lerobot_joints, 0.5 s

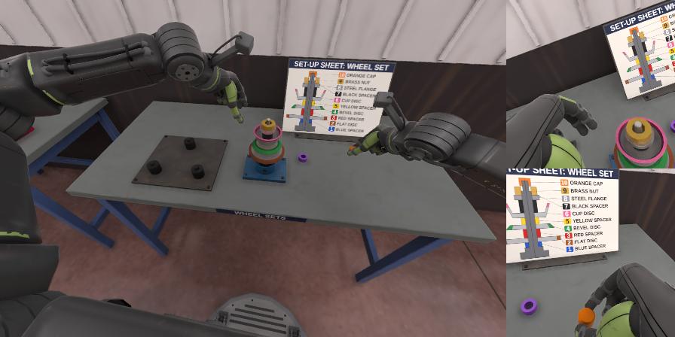R joints 80 59 -76 116 -130 71 -79, 545 -210 981, 25 42 -87, 86 -51 0, 8, tips 16 30 124, 15 64 125, 7 44 70, -10 41 62, -21 40 56. L joints 109 46 -94 107 71 -66 81, 546 122 1073, 11 -33 -94, -99 -13 -7, 52, tips 15 -13 124, 23 -80 126, 6 -80 126, -10 -40 66, -21 -39 59. Torso joints 376. Base. Camera 101 12 1343, 66 11 -74, 17 -99 0
{"right_j1.pos": 80.5, "right_j2.pos": 58.6, "right_j3.pos": -76.0, "right_j4.pos": 115.8, "right_j5.pos": -130.1, "right_j6.pos": 70.9, "right_j7.pos": -78.5, "right_grip.pos": 9, "right_thumb_x.pos": 15.9, "right_thumb_y.pos": 30.4, "right_thumb_z.pos": 124.0, "right_index_x.pos": 15.2, "right_index_y.pos": 63.6, "right_index_z.pos": 124.9, "right_middle_x.pos": 6.7, "right_middle_y.pos": 44.0, "right_middle_z.pos": 69.6, "right_ring_x.pos": -9.6, "right_ring_y.pos": 40.6, "right_ring_z.pos": 61.7, "right_little_x.pos": -20.9, "right_little_y.pos": 40.1, "right_little_z.pos": 56.0, "left_j1.pos": 109.1, "left_j2.pos": 46.0, "left_j3.pos": -93.5, "left_j4.pos": 107.3, "left_j5.pos": 71.1, "left_j6.pos": -65.9, "left_j7.pos": 81.5, "left_grip.pos": 55, "left_thumb_x.pos": 15.0, "left_thumb_y.pos": -12.9, "left_thumb_z.pos": 124.4, "left_index_x.pos": 23.2, "left_index_y.pos": -80.3, "left_index_z.pos": 125.8, "left_middle_x.pos": 6.0, "left_middle_y.pos": -80.4, "left_middle_z.pos": 125.6, "left_ring_x.pos": -9.7, "left_ring_y.pos": -40.4, "left_ring_z.pos": 65.7, "left_little_x.pos": -21.1, "left_little_y.pos": -39.0, "left_little_z.pos": 59.3, "t1.pos": 375.6, "forward.pos": 0.0, "left.pos": 0.0, "turn_left.pos": 0.0}

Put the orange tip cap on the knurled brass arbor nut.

{"right_j1.pos": 87.2, "right_j2.pos": 41.8, "right_j3.pos": -75.0, "right_j4.pos": 108.0, "right_j5.pos": -125.2, "right_j6.pos": 75.2, "right_j7.pos": -82.2, "right_grip.pos": 5, "right_thumb_x.pos": 15.6, "right_thumb_y.pos": 32.0, "right_thumb_z.pos": 124.0, "right_index_x.pos": 16.0, "right_index_y.pos": 61.9, "right_index_z.pos": 124.6, "right_middle_x.pos": 6.7, "right_middle_y.pos": 44.0, "right_middle_z.pos": 69.4, "right_ring_x.pos": -9.6, "right_ring_y.pos": 40.6, "right_ring_z.pos": 61.5, "right_little_x.pos": -20.6, "right_little_y.pos": 40.2, "right_little_z.pos": 56.1, "left_j1.pos": 110.7, "left_j2.pos": 50.7, "left_j3.pos": -92.5, "left_j4.pos": 115.8, "left_j5.pos": 66.7, "left_j6.pos": -74.5, "left_j7.pos": 104.9, "left_grip.pos": 54, "left_thumb_x.pos": 14.8, "left_thumb_y.pos": -13.0, "left_thumb_z.pos": 124.4, "left_index_x.pos": 23.2, "left_index_y.pos": -80.2, "left_index_z.pos": 125.9, "left_middle_x.pos": 6.0, "left_middle_y.pos": -80.5, "left_middle_z.pos": 125.5, "left_ring_x.pos": -9.5, "left_ring_y.pos": -40.2, "left_ring_z.pos": 65.1, "left_little_x.pos": -20.7, "left_little_y.pos": -38.8, "left_little_z.pos": 58.6, "t1.pos": 375.6, "forward.pos": 0.2, "left.pos": 0.0, "turn_left.pos": 0.0}
